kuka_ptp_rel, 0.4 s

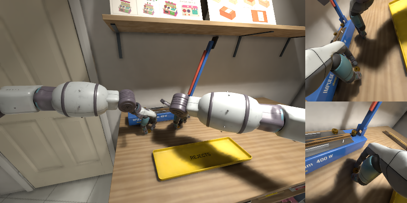R joints 126 29 -96 103 52 -89 113, 817 -13 19, 9 15 -98, 83 -55 0, 12, tips 22 35 152, 24 80 154, 9 55 79. L joints -43 124 72 115 74 -48 33, 731 160 21, -2 0 -100, -83 55 2, 13, tips 22 -36 153, 23 -83 155, 9 -56 78. Torso joints 287. Base. Head 14 26. Camera 265 22 448, 87 22 -44, 24 -97 0

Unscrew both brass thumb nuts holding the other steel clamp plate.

R: PTP_REL {A1 2.07, A2 -1.33, A3 2.03, A4 -1.40, A5 2.61, A6 -3.87, A7 0.39}
R: GRIP(14.3)
R: SET_index({index_x -0.9, index_y 1.1, index_z -0.2})
R: SET_middle({middle_x 0.0, middle_y -1.6, middle_z 8.1})
L: PTP_REL {A1 3.05, A2 -0.40, A3 1.18, A4 -1.57, A5 7.11, A6 -0.87, A7 -6.95}
L: SET_thumb({thumb_x -0.2, thumb_y 1.1, thumb_z 0.0})
L: SET_index({index_x 0.1, index_y 1.4, index_z 0.0})
L: SET_middle({middle_x 0.0, middle_y 0.7, middle_z 7.7})
